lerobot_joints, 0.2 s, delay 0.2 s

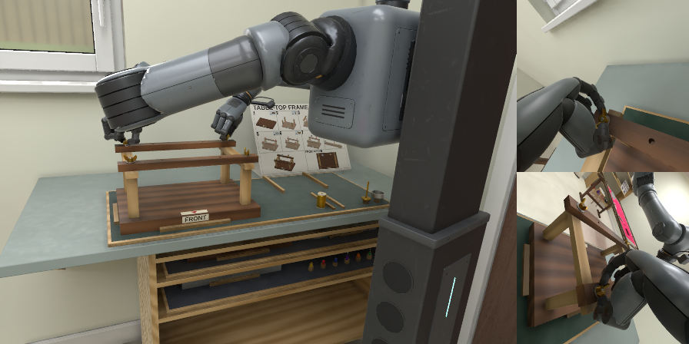R joints 64 37 -59 90 106 -60 -74, 554 73 189, 22 27 -94, -53 84 12, 7, tips 17 29 107, 25 63 109, 6 44 75, -13 40 67. L joints 28 68 -36 107 35 -72 81, 623 360 186, 8 -9 -99, -81 -58 -1, 7, tips 17 -29 107, 25 -63 109, 6 -43 75, -13 -41 67. Torso joints 710. Base. Camera -418 671 432, 76 -58 -29, -60 -80 4
{"right_j1.pos": 63.7, "right_j2.pos": 36.8, "right_j3.pos": -59.3, "right_j4.pos": 90.5, "right_j5.pos": 105.8, "right_j6.pos": -59.5, "right_j7.pos": -74.5, "right_grip.pos": 8, "right_thumb_x.pos": 17.0, "right_thumb_y.pos": 29.4, "right_thumb_z.pos": 107.4, "right_index_x.pos": 25.4, "right_index_y.pos": 62.7, "right_index_z.pos": 109.3, "right_middle_x.pos": 5.6, "right_middle_y.pos": 43.6, "right_middle_z.pos": 75.1, "right_ring_x.pos": -13.1, "right_ring_y.pos": 40.0, "right_ring_z.pos": 66.9, "left_j1.pos": 27.8, "left_j2.pos": 67.7, "left_j3.pos": -36.0, "left_j4.pos": 107.1, "left_j5.pos": 34.9, "left_j6.pos": -72.2, "left_j7.pos": 81.1, "left_grip.pos": 8, "left_thumb_x.pos": 17.3, "left_thumb_y.pos": -29.2, "left_thumb_z.pos": 107.2, "left_index_x.pos": 25.4, "left_index_y.pos": -62.6, "left_index_z.pos": 108.7, "left_middle_x.pos": 5.6, "left_middle_y.pos": -43.4, "left_middle_z.pos": 75.2, "left_ring_x.pos": -13.1, "left_ring_y.pos": -40.5, "left_ring_z.pos": 66.7, "t1.pos": 710.1, "forward.pos": 0.0, "left.pos": 0.0, "turn_left.pos": 0.0}

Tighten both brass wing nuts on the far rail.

{"right_j1.pos": 63.3, "right_j2.pos": 44.3, "right_j3.pos": -68.6, "right_j4.pos": 106.3, "right_j5.pos": 76.0, "right_j6.pos": -41.3, "right_j7.pos": -25.9, "right_grip.pos": 7, "right_thumb_x.pos": 17.6, "right_thumb_y.pos": 29.9, "right_thumb_z.pos": 107.3, "right_index_x.pos": 25.2, "right_index_y.pos": 62.4, "right_index_z.pos": 108.9, "right_middle_x.pos": 5.6, "right_middle_y.pos": 43.6, "right_middle_z.pos": 75.3, "right_ring_x.pos": -13.3, "right_ring_y.pos": 40.7, "right_ring_z.pos": 66.4, "left_j1.pos": 29.2, "left_j2.pos": 78.5, "left_j3.pos": -40.8, "left_j4.pos": 106.9, "left_j5.pos": 51.6, "left_j6.pos": -44.4, "left_j7.pos": 28.1, "left_grip.pos": 7, "left_thumb_x.pos": 16.7, "left_thumb_y.pos": -30.3, "left_thumb_z.pos": 107.6, "left_index_x.pos": 25.4, "left_index_y.pos": -62.5, "left_index_z.pos": 109.3, "left_middle_x.pos": 5.6, "left_middle_y.pos": -43.4, "left_middle_z.pos": 75.3, "left_ring_x.pos": -13.1, "left_ring_y.pos": -40.5, "left_ring_z.pos": 67.0, "t1.pos": 709.0, "forward.pos": 0.0, "left.pos": 0.0, "turn_left.pos": 0.0}
